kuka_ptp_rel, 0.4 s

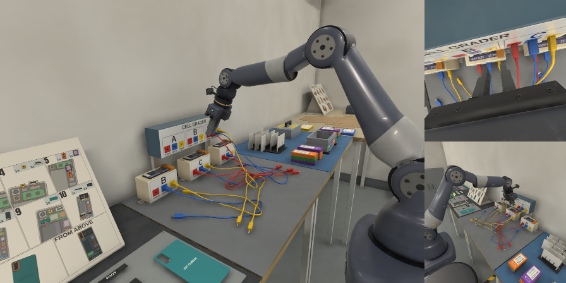R joints 8 42 55 7 58 -15, 704 -69 187, 42 4 -91, 8 -100 0, 22. Torso joints 417. Base. Camera 141 654 410, 59 -76 -28, -80 -60 -4

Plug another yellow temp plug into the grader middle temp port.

PTP_REL {A1 -8.02, A2 -2.30, A3 5.64, A4 -1.17, A5 -3.55, A6 2.34}
